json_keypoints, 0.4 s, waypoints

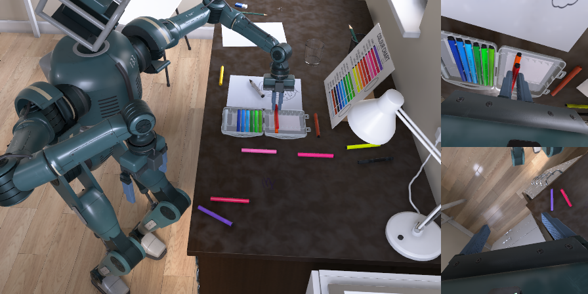R 400 -221 1064, -1 -1 -100, 0 100 -1, 110. L 394 498 811, 12 -21 -97, 87 50 0, 11. Base. Camera 972 -772 1937, -39 60 -70, 83 55 1
{"right": {"points": [401.1, -220.3, 1184.0, 400.1, -286.2, 1064.5, 400.1, -156.2, 1063.5]}, "left": {"points": [380.1, 522.6, 927.1, 407.8, 505.3, 810.6, 380.9, 490.0, 810.6]}, "base": [0.0, 0.0, 0.000]}

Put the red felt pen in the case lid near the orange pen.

{"right": {"points": [400.3, -221.7, 1183.6, 400.2, -286.7, 1063.6, 400.2, -156.7, 1063.6]}, "left": {"points": [384.2, 516.4, 900.6, 410.2, 498.1, 784.2, 387.2, 484.9, 784.1]}, "base": [-0.5, -0.3, 0.000]}
